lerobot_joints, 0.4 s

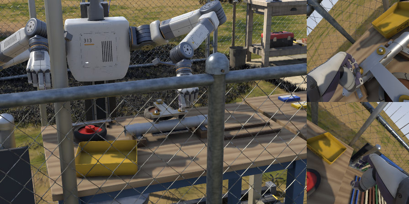R joints 82 44 -57 102 -121 95 -132, 604 -208 222, 0 0 -100, 100 -1 0, 48, tips 15 15 124, 24 78 125, 6 79 125, -10 40 66, -21 39 60. L joints 128 54 -138 110 72 -44 60, 576 278 103, -1 -1 -100, -100 6 0, 5, tips 17 -33 106, 19 -61 109, 6 -45 63, -10 -43 56, -22 -42 51. Torso joints 594. Base. Camera 2090 -86 651, -94 16 -31, 17 98 -2
{"right_j1.pos": 81.6, "right_j2.pos": 43.6, "right_j3.pos": -56.9, "right_j4.pos": 102.0, "right_j5.pos": -121.0, "right_j6.pos": 94.8, "right_j7.pos": -132.0, "right_grip.pos": 50, "right_thumb_x.pos": 15.1, "right_thumb_y.pos": 15.1, "right_thumb_z.pos": 124.1, "right_index_x.pos": 23.6, "right_index_y.pos": 78.2, "right_index_z.pos": 125.3, "right_middle_x.pos": 6.0, "right_middle_y.pos": 78.8, "right_middle_z.pos": 125.1, "right_ring_x.pos": -10.1, "right_ring_y.pos": 40.0, "right_ring_z.pos": 66.4, "right_little_x.pos": -21.3, "right_little_y.pos": 39.0, "right_little_z.pos": 59.6, "left_j1.pos": 127.7, "left_j2.pos": 54.4, "left_j3.pos": -138.2, "left_j4.pos": 110.2, "left_j5.pos": 71.6, "left_j6.pos": -44.1, "left_j7.pos": 60.2, "left_grip.pos": 5, "left_thumb_x.pos": 17.4, "left_thumb_y.pos": -32.8, "left_thumb_z.pos": 106.0, "left_index_x.pos": 18.8, "left_index_y.pos": -60.7, "left_index_z.pos": 108.5, "left_middle_x.pos": 6.3, "left_middle_y.pos": -44.6, "left_middle_z.pos": 62.6, "left_ring_x.pos": -9.8, "left_ring_y.pos": -42.6, "left_ring_z.pos": 56.1, "left_little_x.pos": -22.0, "left_little_y.pos": -41.6, "left_little_z.pos": 51.3, "t1.pos": 594.2, "forward.pos": 0.0, "left.pos": 0.0, "turn_left.pos": 0.0}

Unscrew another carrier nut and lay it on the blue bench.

{"right_j1.pos": 81.6, "right_j2.pos": 43.6, "right_j3.pos": -56.9, "right_j4.pos": 101.9, "right_j5.pos": -121.0, "right_j6.pos": 94.8, "right_j7.pos": -132.1, "right_grip.pos": 51, "right_thumb_x.pos": 15.3, "right_thumb_y.pos": 14.8, "right_thumb_z.pos": 124.2, "right_index_x.pos": 23.6, "right_index_y.pos": 78.4, "right_index_z.pos": 125.3, "right_middle_x.pos": 5.9, "right_middle_y.pos": 78.8, "right_middle_z.pos": 125.1, "right_ring_x.pos": -10.1, "right_ring_y.pos": 40.1, "right_ring_z.pos": 66.6, "right_little_x.pos": -20.6, "right_little_y.pos": 39.1, "right_little_z.pos": 59.7, "left_j1.pos": 119.0, "left_j2.pos": 42.6, "left_j3.pos": -127.5, "left_j4.pos": 107.3, "left_j5.pos": 70.0, "left_j6.pos": -80.0, "left_j7.pos": 112.7, "left_grip.pos": 0, "left_thumb_x.pos": 18.6, "left_thumb_y.pos": -38.2, "left_thumb_z.pos": 104.0, "left_index_x.pos": 19.3, "left_index_y.pos": -52.9, "left_index_z.pos": 104.8, "left_middle_x.pos": 6.3, "left_middle_y.pos": -44.7, "left_middle_z.pos": 62.5, "left_ring_x.pos": -9.8, "left_ring_y.pos": -42.7, "left_ring_z.pos": 55.8, "left_little_x.pos": -21.4, "left_little_y.pos": -40.8, "left_little_z.pos": 51.8, "t1.pos": 593.6, "forward.pos": 0.0, "left.pos": 0.2, "turn_left.pos": 0.0}
